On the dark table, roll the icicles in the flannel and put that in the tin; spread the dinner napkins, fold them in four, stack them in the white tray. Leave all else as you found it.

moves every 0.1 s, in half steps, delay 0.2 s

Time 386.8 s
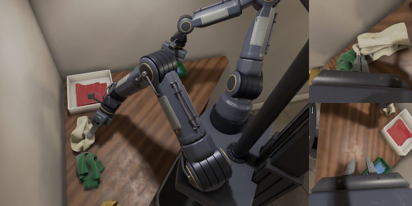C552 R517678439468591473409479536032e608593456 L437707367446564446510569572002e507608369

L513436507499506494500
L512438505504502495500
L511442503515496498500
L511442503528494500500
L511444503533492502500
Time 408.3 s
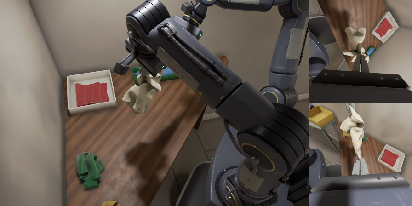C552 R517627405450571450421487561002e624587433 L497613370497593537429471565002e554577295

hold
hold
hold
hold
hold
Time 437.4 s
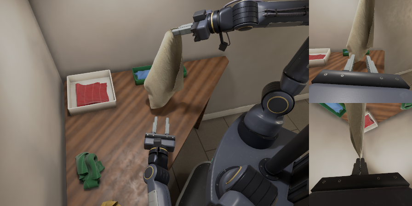C552 R520611418417547529467500406002e647579408 L514679373508500600600500492034e517665239

hold
hold
hold
hold
hold
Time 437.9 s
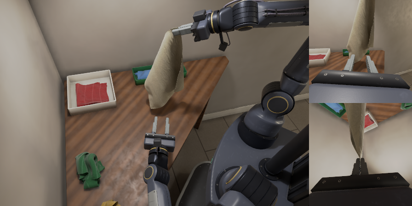C552 R520611418417547529467500406002e647579408 L514679373508500600600500492034e517665239

hold
hold
hold
hold
hold
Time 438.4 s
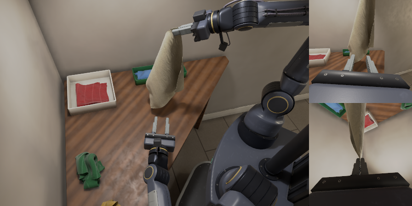C552 R520611418417547529467500406002e647579408 L514679373508500600600500492034e517665239

hold
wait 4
L505498509500504500503
L508496518500512500500
L511496533502520499500
L516496541502524499500e449466561
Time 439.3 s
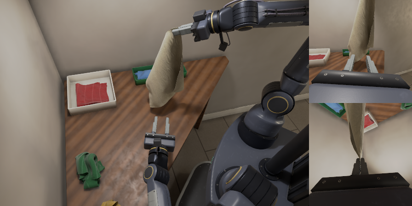C552 R520611418417547529467500406002e647579408 L514679375511500599599500489034e515663241

L519494547503528501500e448464566
L519492549503530501500
L519494547502528499500
L521496541502522499500
L522496538502516499500
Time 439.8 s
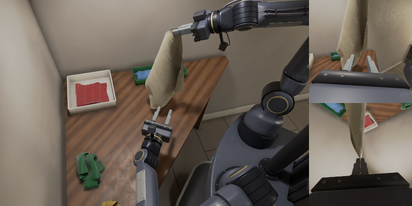C552 R520611418417547529467500406002e647579408 L518678387535497594594500465037e501655259

L523496540502512499500
L524496539502512499500
L526496538502512499500
L523496533502508499500
L516496525501506502500
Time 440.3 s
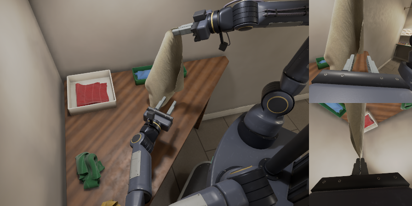C552 R520611418417547529467500406002e647579408 L523677397548495588588500452037e496656271

L510498513501504502500
hold
hold
L502498499
hold
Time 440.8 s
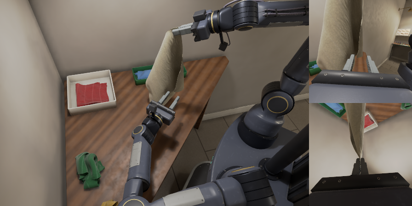C552 R520611418417547529467500406002e647579408 L527677403552495585585500447037e494657278

L503498501
L507498508
L511498515
L514498520
L514498520
L514498522
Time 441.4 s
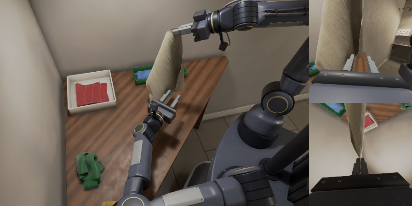C552 R520611418417547529467500406002e647579408 L528677405552495585585500448037e494658279

L514498522
L514498520
L512498516
L507498508
hold
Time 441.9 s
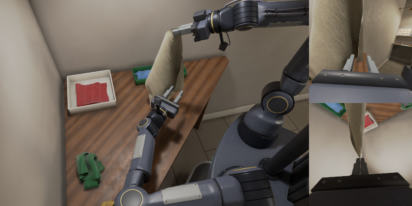C552 R520611418417547529467500406002e647579408 L531677411552495585585500448037e493660285

hold
L504500503500500500496
L505500504
L506498506
L505498504500500500496
hold
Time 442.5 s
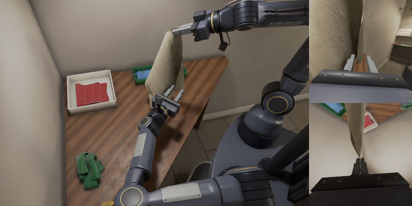C552 R520611418417547529467500406002e647579408 L532677412552495585585500448033e492661287

L503500501500500500496
hold
L502498499500500500496
hold
L502498499500500500496
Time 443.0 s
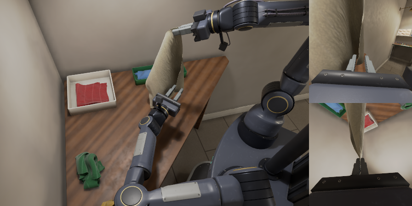C552 R520611418417547529467500406002e647579408 L533677413552495585585500447025e492661288

hold
L502500499500500500496
hold
L502498499500500500496
L502498499
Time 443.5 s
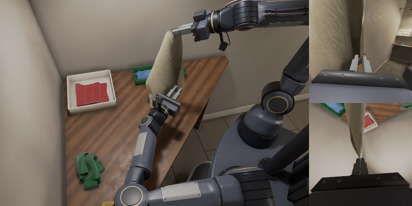C552 R520611418417547529467500406002e647579408 L533677413552495585585500447013e492661287

L502498499500500500497
hold
L502500499500500500497
hold
hold
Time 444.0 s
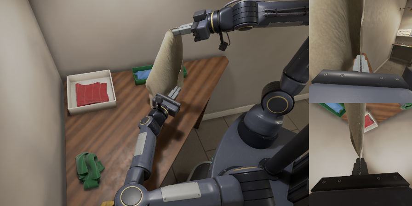C552 R520611418417547529467500406002e647579408 L533677413552494585585500447002e492661287

L502498499501500502505
hold
hold
hold
hold
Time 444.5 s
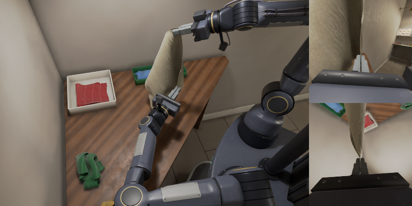C552 R520611418417547529467500406002e647579408 L533677413552495585585500448002e492661287

R503500498495502498500 L497496490497500502500
R506502499489506497500 L494494481491500505500
R511502499481510495500 L491492468486500508500e506428474
R512504498474514494500 L485490458483500510500e513412470
R514504497471516493500 L482488453481500511500e521404468
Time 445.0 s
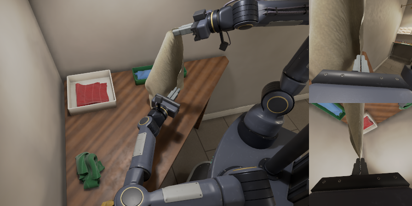C552 R521611418419551529463493408002e647579408 L531676409552501585585500448002e493653284

R514506497470518492500 L481488451481500511500e528404468
R512504498470518492500 L482486453482500513500
R512506498471516493500 L483488454482500513500
R512506498471516493500 L486486455481500511500
R515506498470516492500 L486484455479500512500
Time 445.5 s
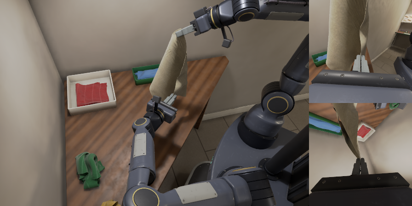C552 R524613418428565525447471420002e645579409 L525673396550522583586500448002e501627276

R515508498470516492500 L484484456480500514500
R515508498470518492500 L485482458482500513500
R514508497472520491500 L485482458481498511500
R516510496475520489500 L487482461481498511500
R516510496477522488500 L488480463481500511500
